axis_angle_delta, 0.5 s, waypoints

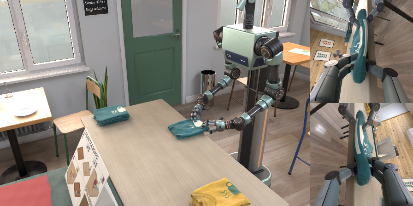R 410 -56 26, 73 63 -27, 35 -1 94, 3, tips 0 -8 142, 12 12 145, -12 12 145. L 412 66 26, 70 -66 -27, -35 1 -93, 4, tips 0 8 142, 12 -13 145, -12 -13 146. Base. Camera 1409 1454 1035, -38 -82 -43, -90 43 -4

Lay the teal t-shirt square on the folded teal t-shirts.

right position: 5.8 -0.1 14.7; rotation: 0.04 1.00 0.02 9.6; gripper: 0.0; thumb: 0.0 1.6 -0.8; index: 0.0 -1.6 -0.7; middle: 0.0 -1.5 -0.6
left position: 5.8 -0.1 14.7; rotation: 0.01 1.00 0.01 9.2; gripper: 0.0; thumb: 0.0 -1.6 -0.8; index: 0.0 1.5 -0.6; middle: 0.0 1.6 -0.7
base: 0.0 0.0 0.0
